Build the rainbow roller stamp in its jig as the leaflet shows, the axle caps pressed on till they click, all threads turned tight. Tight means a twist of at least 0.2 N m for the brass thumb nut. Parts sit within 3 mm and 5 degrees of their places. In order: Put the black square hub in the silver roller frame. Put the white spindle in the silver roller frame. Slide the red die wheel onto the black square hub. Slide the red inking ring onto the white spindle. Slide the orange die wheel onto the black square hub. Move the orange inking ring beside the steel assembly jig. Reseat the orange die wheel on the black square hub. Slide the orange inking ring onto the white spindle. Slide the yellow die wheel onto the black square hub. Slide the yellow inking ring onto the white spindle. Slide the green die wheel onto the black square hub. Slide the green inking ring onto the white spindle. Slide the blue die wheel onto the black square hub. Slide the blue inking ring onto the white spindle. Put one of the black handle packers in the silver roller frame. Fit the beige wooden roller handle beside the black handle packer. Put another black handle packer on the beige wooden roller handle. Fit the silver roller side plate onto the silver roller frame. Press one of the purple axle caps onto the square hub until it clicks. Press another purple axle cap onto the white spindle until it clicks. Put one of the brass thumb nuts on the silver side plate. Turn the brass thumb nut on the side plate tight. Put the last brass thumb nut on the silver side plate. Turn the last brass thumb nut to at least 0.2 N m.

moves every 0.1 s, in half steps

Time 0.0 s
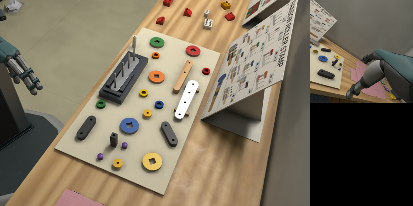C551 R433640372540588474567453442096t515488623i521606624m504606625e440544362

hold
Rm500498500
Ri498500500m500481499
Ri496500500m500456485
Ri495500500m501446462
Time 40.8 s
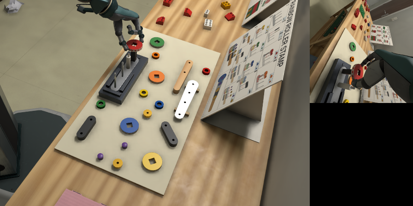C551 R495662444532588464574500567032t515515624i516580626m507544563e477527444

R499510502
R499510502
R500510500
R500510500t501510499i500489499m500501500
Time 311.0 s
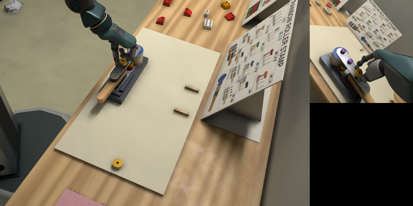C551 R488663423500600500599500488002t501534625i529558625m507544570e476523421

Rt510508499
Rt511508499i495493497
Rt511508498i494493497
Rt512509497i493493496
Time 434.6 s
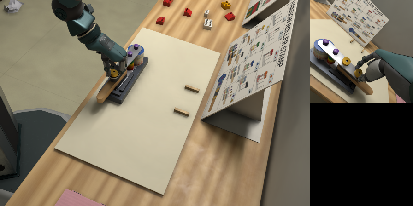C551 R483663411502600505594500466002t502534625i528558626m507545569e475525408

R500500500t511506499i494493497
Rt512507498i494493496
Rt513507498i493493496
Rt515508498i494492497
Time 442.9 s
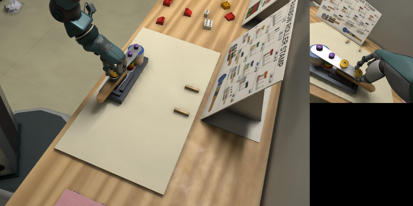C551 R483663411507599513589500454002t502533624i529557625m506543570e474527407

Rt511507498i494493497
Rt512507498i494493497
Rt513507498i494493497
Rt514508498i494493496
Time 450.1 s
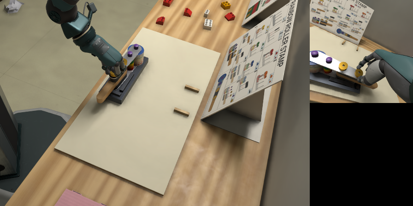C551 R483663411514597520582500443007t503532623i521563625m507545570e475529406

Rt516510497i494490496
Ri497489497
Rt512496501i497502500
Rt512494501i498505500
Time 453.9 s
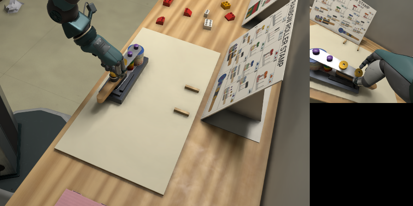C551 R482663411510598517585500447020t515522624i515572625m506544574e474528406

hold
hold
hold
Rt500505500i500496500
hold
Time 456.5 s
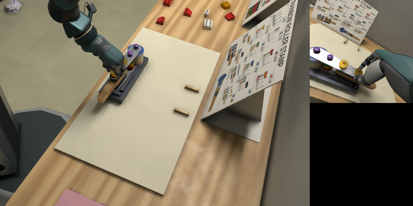C551 R483663410510598516586500449011t515529624i516566625m507545564e474527406

Rt498495500i501505500
Rt493497500i506503500m500500503
Rt488502500i512498500
Rt486507500i514494500m500500502
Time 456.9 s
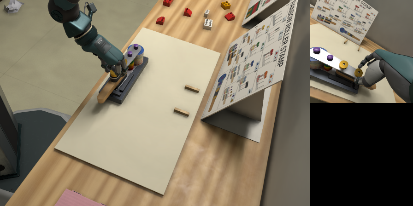C551 R483663411510598516586500449016t508525624i523569625m507544567e474527406

Rt490509500i510492500m500500502
Rt498509500i502491499
Rt506511499i495489498
Rt510512498i493488496m500500501
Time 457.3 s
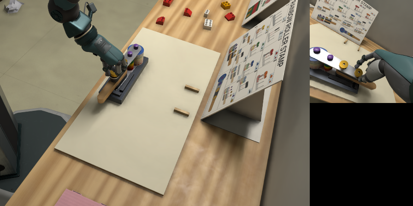C551 R483663411509598516586500449001t500535624i530559625m507544569e474527407

Rt511508499i494491497
Rt511507499i495492497
Rt512507499i495492497m500500501
Rt513508498i494492496
Rt514508497i493492496
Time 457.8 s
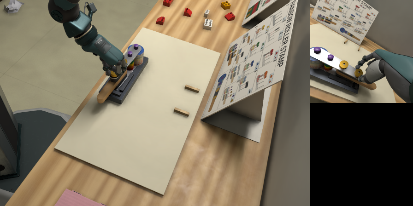C551 R483663411509598516586500449003t502534623i526560625m507544571e474527407

Rt515509497i492492496
Rt517509498i493491497
Rt517511498i495490497
hold
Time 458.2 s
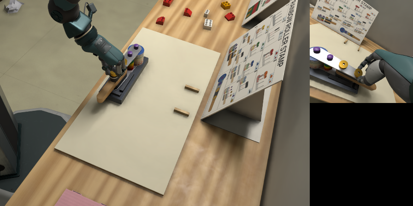C551 R483663410509598516586500449007t504532623i518564625m507544571e474527407

Rt513497501i496503500
Rt513494501i497505500
Rt510494501i498506500
Rt500497500i504503500
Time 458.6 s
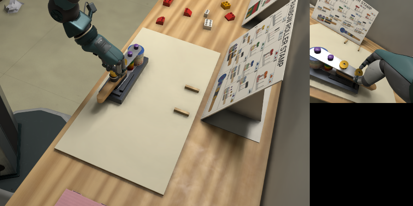C551 R483663411509598516586500449016t516526624i515569625m507544571e474527407

Rt490501500i510500500
Rt485505500i515495500
Rt486508500i514492500
Rt494509499i507492499
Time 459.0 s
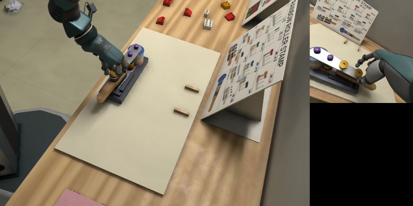C551 R483663411509598516586500449008t500530625i532564625m507544571e474527407

Rt503511499i498490498
Rt509513499i493488497
Rt511509500i493490498
Rt511508499
Rt512508499i495492497
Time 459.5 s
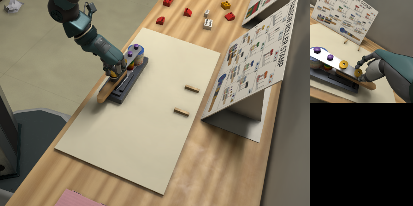C551 R482663411509598516586500449002t501535625i528559625m507544571e474527406

Rt512508498i494492496
Rt513508498
Rt514509497i493492496
Rt516509497i494492496
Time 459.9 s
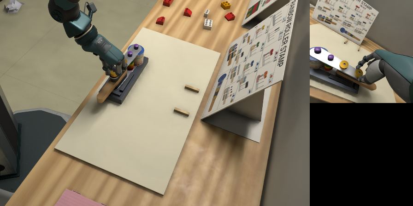C551 R483663411509598516586500449004t501533623i525561625m507544571e475527407

Ri494491496
Rt517510498i496490497
Rt513510498
Rt512505499i498495498
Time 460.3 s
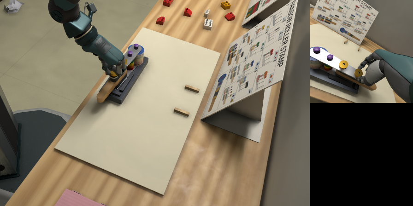C551 R483663411510598516586500449006t503532623i518563625m507544571e474527407

R498500499t512497501i499503499
Rt512493502i499507500
hold
hold
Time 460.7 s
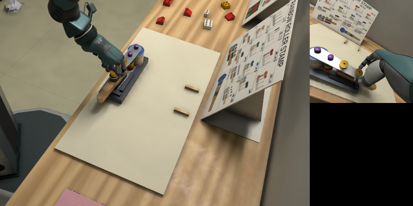C551 R483663411510598516586500449016t514526624i517569625m507544571e474527407

hold
hold
hold
Rt500499500i499500500m500500502
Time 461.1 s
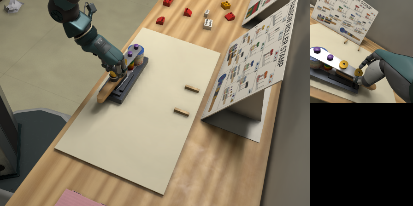C551 R483663411509598516586500449017t515525624i517570625m507544571e474527407

Rm500500504
hold
R500492500t500499500
R500480500
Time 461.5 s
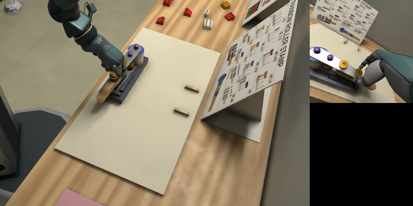C551 R483662411510598516586500449018t515524624i516570625m507544574e474527407

R497464501499498502500
R492450503497494503500t500498500i499502500
R480440507492488503500t500486500i499514500
R468432511486478507500t501481500i500519500
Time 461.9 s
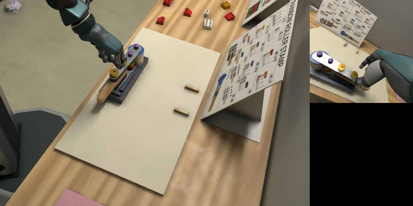C551 R480652411507599514588500453024t514520625i515575625m507544575e471516408

R462428515484472508500
R466440514486476507500
R482468508492488503500t500497500
R495492502497496501500
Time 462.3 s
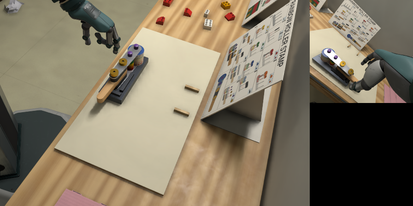C551 R473641413501600505594500467047t515505624i515589625m507544575e466503410

hold
hold
hold
hold
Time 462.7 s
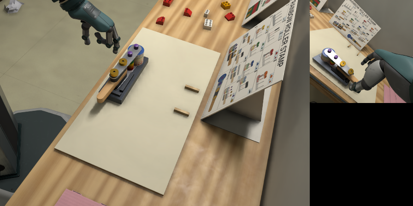C551 R473641413501600505595500468047t515504625i515589625m507544575e466503411

hold
R502500501
hold
hold
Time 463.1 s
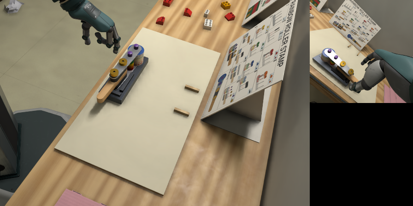C551 R474641413501600505595501468047t515504625i515589625m507544575e466503411

hold
hold
hold
hold
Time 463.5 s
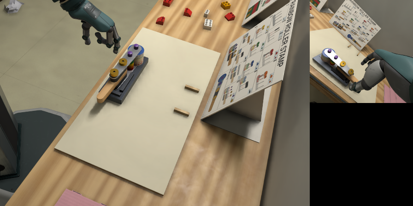C551 R474641413501600505595501468047t515504625i515589625m507544575e466503411

done
